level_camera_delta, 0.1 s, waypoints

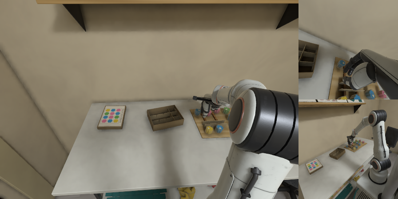R 356 593 639, 2 100 6, 30 -7 95, 12, tips 21 50 176, 34 83 178, 9 83 178, -14 57 94, -30 55 84. Base. Camera 699, 0 60 80, 100 0 0

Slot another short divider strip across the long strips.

R522500500500485500499t499501500i500500500m500500500r500500499l500500499 B500500500
